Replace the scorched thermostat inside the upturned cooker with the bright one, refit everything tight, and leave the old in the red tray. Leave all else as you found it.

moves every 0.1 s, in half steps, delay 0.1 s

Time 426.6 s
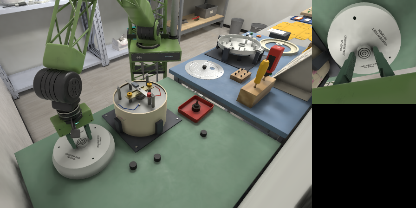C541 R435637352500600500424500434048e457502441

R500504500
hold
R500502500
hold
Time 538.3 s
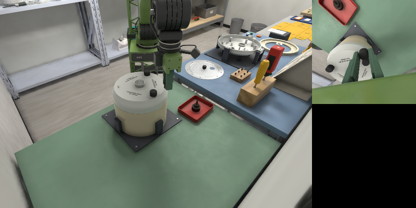C541 R508598382500600500527500404024e499468475

R396500524500434502500
R398502524500434502500
R398500524500434502500
R402500523500436500500
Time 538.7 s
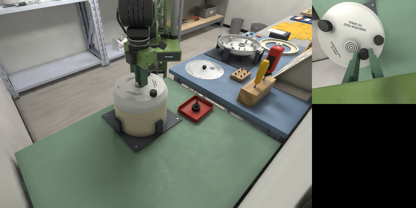C541 R485598387500600500570500428024e488465479

R408502523500442500500
R425510517500454502500
R455522510500470502500
R480528504500484500500
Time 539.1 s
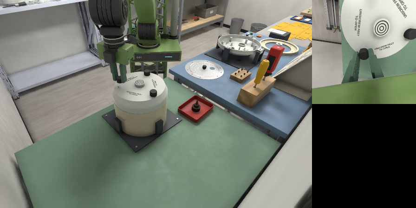C541 R467599391500600500592500460024e478464481

R494518501
R498508500
hold
hold
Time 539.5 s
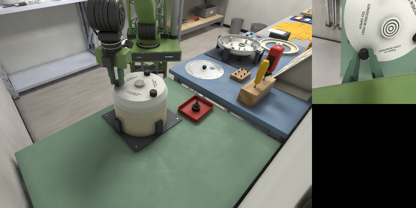C541 R466603392500600500594500465024e477465479

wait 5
R500502500
R502506500
R502508500
R500508500
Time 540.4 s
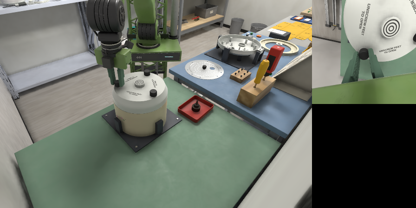C541 R466603392500600500593500464024e477465479

R500506500
R500508500
hold
hold
R500508500502536500500
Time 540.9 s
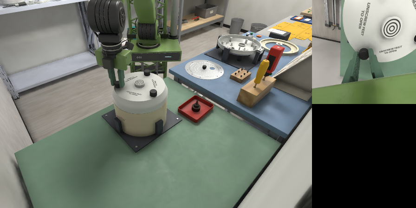C541 R466604391500600500593500464024e477466479

R500504502500570500500
R500504502500582500500
R500504502502582500500
R502504502502584500500
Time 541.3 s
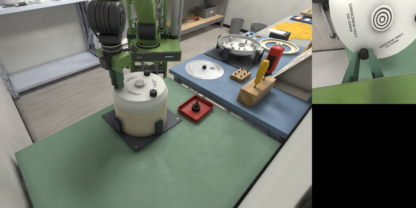C541 R466605391500600500571500430024e477466478

R502504502500584500500
R502504502500584500500
R500504502502574498500
R500504502500542498500
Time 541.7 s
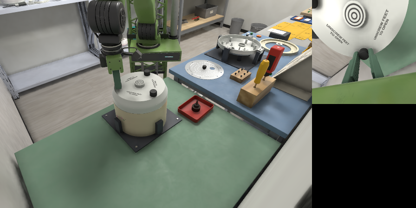C541 R466605391500600500517500401024e477466478

hold
hold
R502504502500534500500
R502504502500568500500
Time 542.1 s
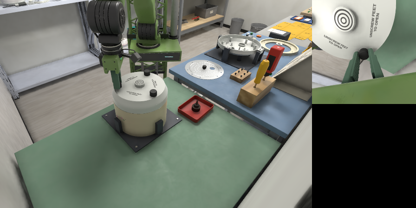C541 R466605391500600500499500400024e476466478

R502504502500580500500
R500502502500582500500
R502502502500582500500
R502502502500580500500
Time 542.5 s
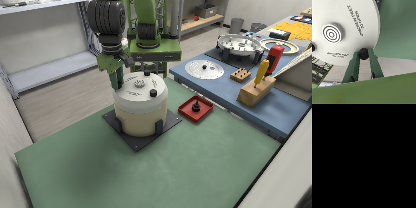C541 R466605391500600500446500416024e477466478

R502502502500580500500
R502502500500582500500
R502502500500582498500
R502502500500582498500
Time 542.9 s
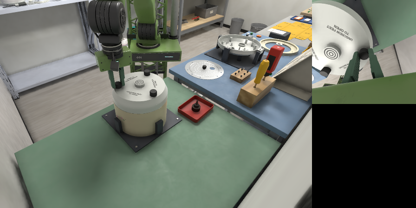C541 R466605392500600500408500461024e477466478

R502502500500582500500
R502502500500580500500
R502502500500580500500
R502502500500582500500
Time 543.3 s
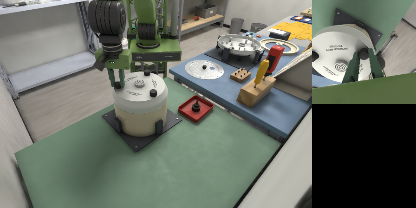C541 R466605392500600500402500521024e477466478

R502502500500582500500
R502502500500580500500
R502502500500580500500
R502502500500582500500
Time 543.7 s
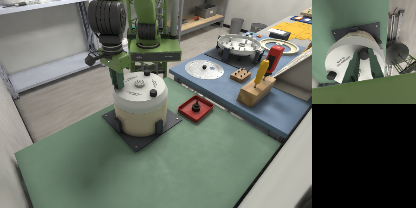C541 R466605392500600500432500573024e477466478

R502502500500582500500
R500502500500580500500
R500502500500580500500
R500502500500582500500
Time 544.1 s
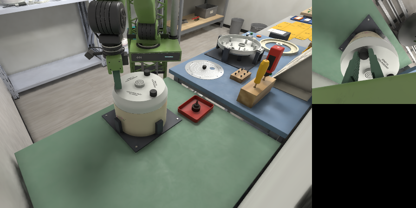C541 R466605391500600500486500599024e477466478

R502502500500582500500
R500502500500580500500
R500502500500580500500
R500502500500582500500
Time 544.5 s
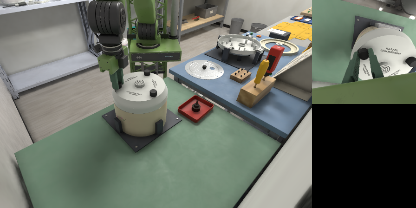C541 R466605391500600500545500589024e477466478

R500502500500582500500
R500502500500582500500
R500502500500580500500
R500502500500574500500
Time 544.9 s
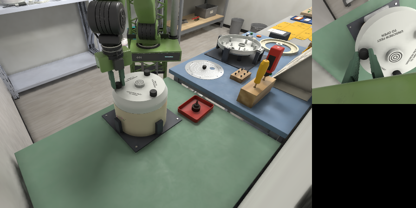C541 R466605391500600500588500547024e477466478

R500502500500548500500
hold
hold
hold
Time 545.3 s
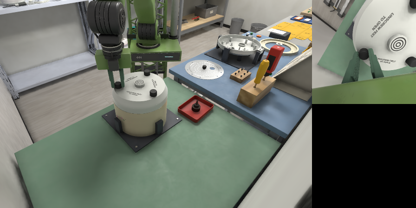C541 R466605391500600500599500513024e477466478

R500502500500488500510
R500502502500474500509
R500502502500450500500
R500498500500428500500
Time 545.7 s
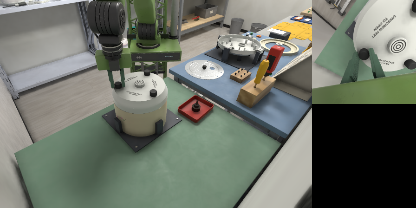C541 R466605391500600500598500522032e477466478

R500498500500418500500
R500500500500418500500
R500500500500418500500
R500500500500418500500
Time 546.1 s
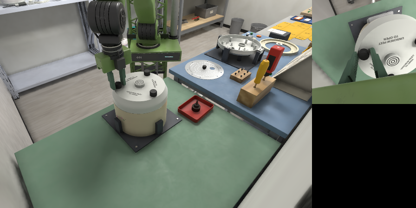C541 R466605392500600500570500572033e477466478

R500500500500418500500
R500500500500418500500
R500500500500418500500
R500500500500418500500
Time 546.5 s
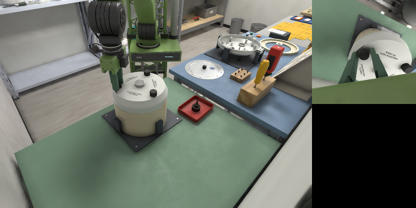C541 R466605391500600500515500599033e477466478

R500500500500420500500
R500500500500420500500
R500500500500420500500
R500500500500422500500
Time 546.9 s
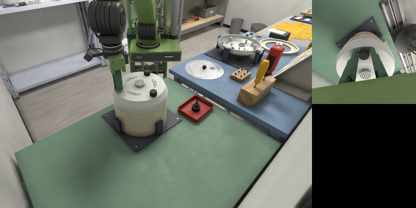C541 R466605391500600500455500589033e477466478

R500500500500422500500
R500500500500420500500
R500500500500420500500
R500500500500422500500
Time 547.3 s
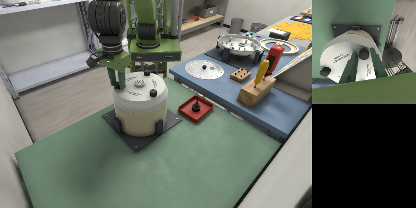C541 R466605391500600500412500548033e477466478

R500500500500422500500
R500500500500422500500
R500500500500420500500
R500500500500420500500
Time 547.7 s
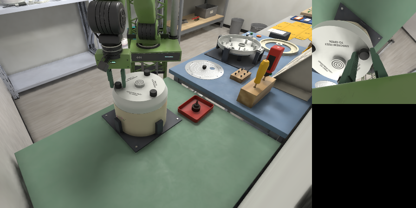C541 R466605391500600500401500490033e477466478

R500500500500420500500
R500500500500418500500
R500500500500418500500
R500500500500418500500
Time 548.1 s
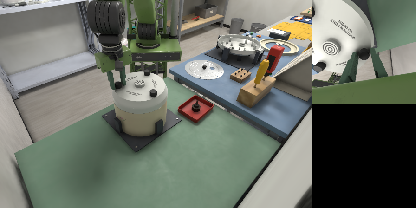C541 R466605391500600500425500434033e476466478

R500500500500418500500
R500500500500418500500
R500500500500418500500
R500500500500418500500
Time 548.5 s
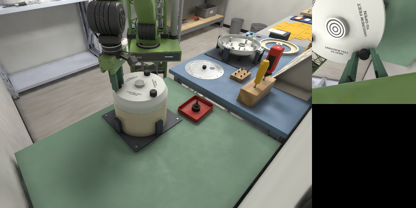C541 R466605391501600500477500403033e476466478

R500500500500418500500
R500500500500418500500
R500500500498418500500
R500500500498418500500
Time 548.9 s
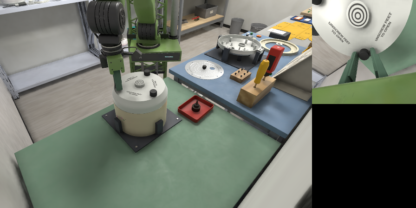C541 R466605392500600501539500408033e476466478

R500500500500418500500
R500500500500418500500
R500500500500428500500
R500500500500460500500
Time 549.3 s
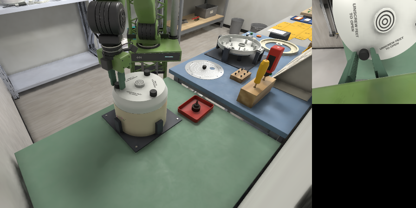C541 R466605391500600500585500448033e477466478

R500502500500488500500
R500500500
hold
R500500500500500500485
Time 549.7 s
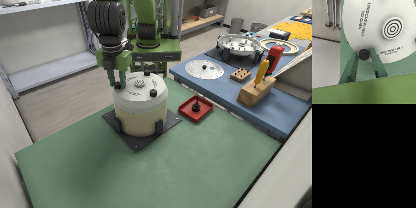C541 R466605392500600500593500464033e477466478

hold
hold
hold
hold
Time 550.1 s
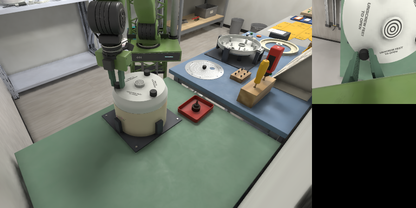C541 R466605392500600500593500464024e477466478

hold
R500500500500510500490
R500500500500542500500
R500500500500570500500
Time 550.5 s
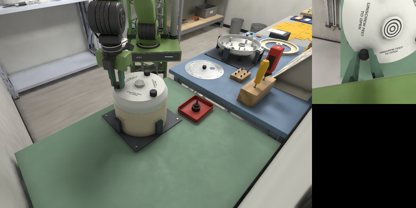C541 R466605392500600500592500462024e477466478

R500500500500580500500
R500500500500580500500
R500500500500580500500
R500500500500580500500
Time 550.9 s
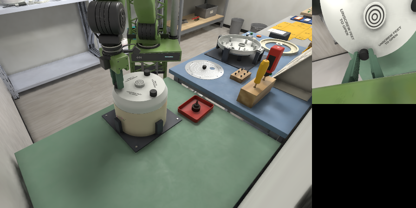C541 R466605391500600500557500418024e477466478

R500500500500582500500
R500500500500582500500
R500500500500582500500
R500500500500582500500
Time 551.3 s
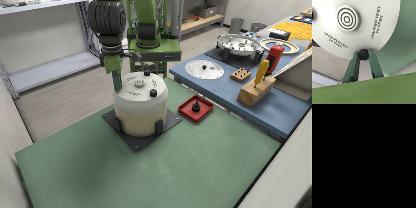C541 R466605391500600500499500400024e477466478

R500500500500580500500
R500500500500580500500
R500500502500582500500
R500500502500582500500
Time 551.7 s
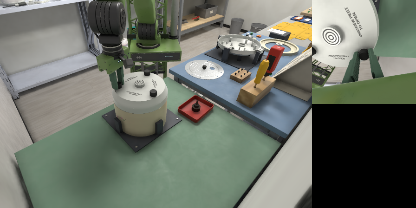C541 R466605391500600500442500419024e477466478

R500500502500580500500
R500500502500580500500
R500500502500582498500
R500500502500582498500
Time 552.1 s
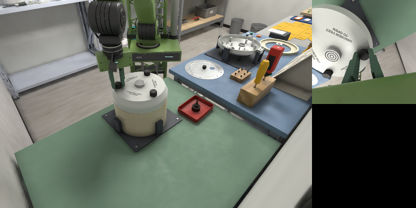C541 R466605391500600500405500467024e477466478

R500500502500582500500
R500500502500582500500
R500500502500580498500
R502500502500580500500
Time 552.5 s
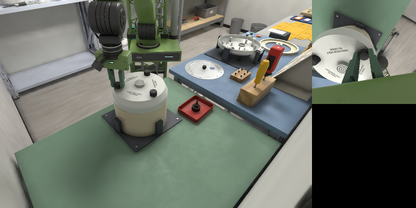C541 R466605391500600500404500529024e477466478

R502500502500582500500
R502500502500582498500
R502500502500580498500
R502500502500580500500
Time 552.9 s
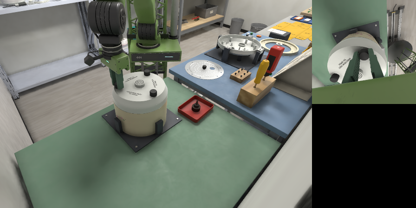C541 R466605391500600500439500579024e477466478

R502500502500582500500
R502500500500582498500
R502500500500582500500
R502500500500580500500
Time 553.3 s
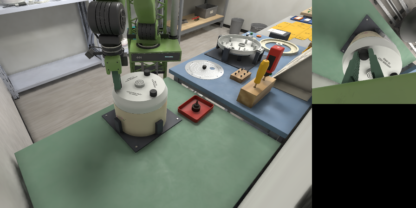C541 R466605391500600500496500600024e477466478

R502500500498580500500
R502500500498582500500
R502500500500582500500
R502500500500582500500
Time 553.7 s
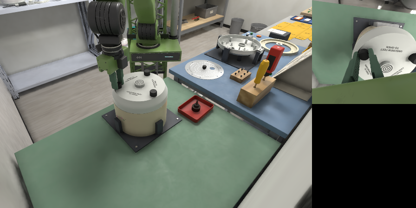C541 R466605392500600500554500584024e477466478

R502500500498580500500
R502500500500580500500
R502500500500580500500
R502500500500558500500
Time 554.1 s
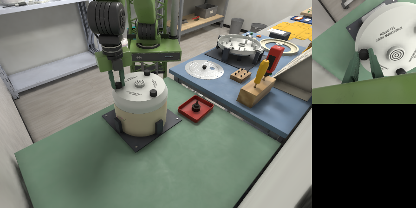C541 R466605392500600500593500537024e477466478

R502500500500524500500
hold
hold
R500500500500488500510
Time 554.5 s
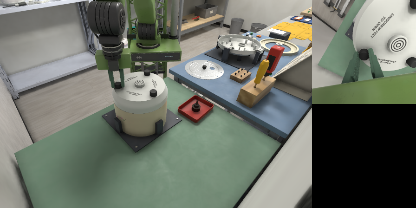C541 R466605392500600500599500512024e477466478

R500500500500472500509
R500500500500448500500
R500500498500428500500
R500500498500420500500
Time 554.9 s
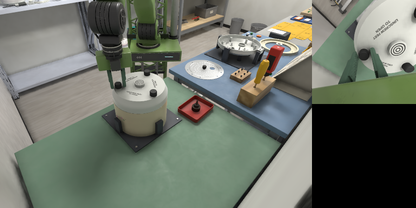C541 R466605392500600500594500533033e477466478

R500500500500418500500
R500500500500418500500
R500500500500418500500
R500500500500418500500
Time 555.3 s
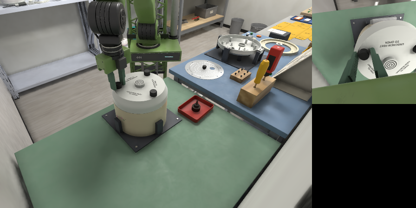C541 R466605391500600500558500582033e477466478

R500500500500418500500
R500500500500418500500
R500500500500418500500
R500500500500418500500
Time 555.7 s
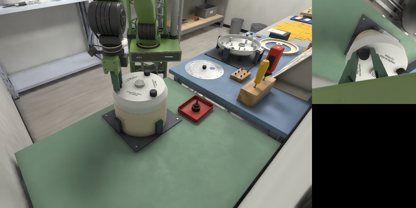C541 R466605391500600500499500600033e477466478

R500500500500420500500
R500500500500422500500
R500500500500422500500
R500500500500420500500
